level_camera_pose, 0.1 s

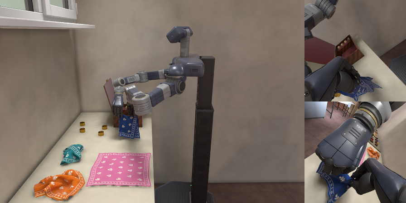R -219 568 1525, 0 100 0, 2 0 -100, 0, tips 17 34 123, 21 47 125, 4 44 124, -12 47 122, -27 49 109. L -120 570 1529, 0 100 0, 2 0 -100, 0, tips 15 -34 123, 21 -48 125, 3 -46 125, -13 -47 122, -28 -49 110. Base. Camera 1542, 0 29 96, 100 0 0
R445642631500600500502500400000t500500500i500500500m500500500r500500500l500500500 L470642632500600500502500400000t500500500i500500500m500500500r500500500l500500500 B500500500

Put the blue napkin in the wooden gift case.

R444640639500600500502500400000t503536482i496478489m501492495r500501500l500501500 L469641639t505465483i497522488m502510494r500499500l500499500
